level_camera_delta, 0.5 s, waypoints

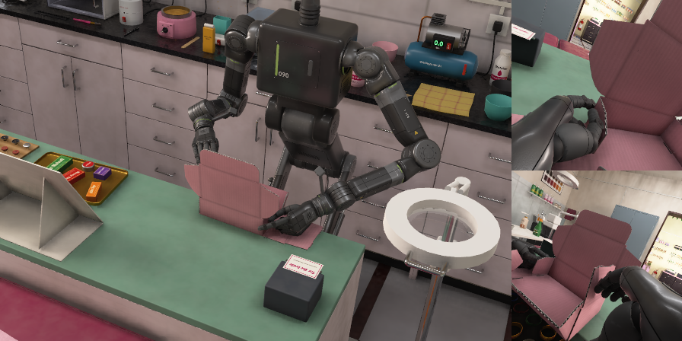R -67 1125 1744, 27 78 -56, -8 -56 -82, 71, tips 15 4 125, 20 90 126, 4 91 125, -12 91 121, -28 92 108. L 101 1181 1556, -85 44 29, 33 2 94, 0, tips 33 -78 94, 29 -110 122, 6 -40 64, -5 -38 59, -27 -36 55. Camera 2005, 3 54 84, 100 -5 0

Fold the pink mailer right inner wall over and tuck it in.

R528506482495531497501t500500500i501502500m500500500r500501500l500500500 L497505507502502501500t500500501i500505501m500500499r503500500l496499502
